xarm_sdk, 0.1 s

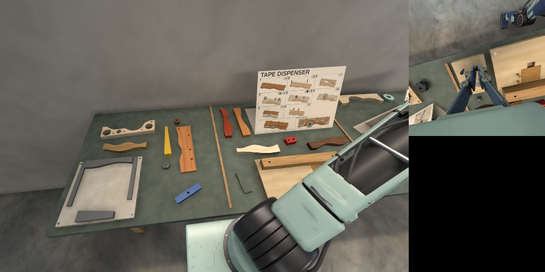R 203 -557 65, 0 0 -100, 0 100 0, 8. Base. Camera -5 126 681, 62 -7 -78, -11 -99 0
arm.set_servo_cartesian([202.9, -557.4, 64.9, 179.9, 0.0, 179.8])
arm.set_gripper_position(49)
base.move(0.0, 0.0, 0.0)

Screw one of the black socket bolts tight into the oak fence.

arm.set_servo_cartesian([202.9, -557.4, 70.9, 179.9, 0.0, 179.9])
arm.set_gripper_position(0)
base.move(0.1, 0.2, 0.0)
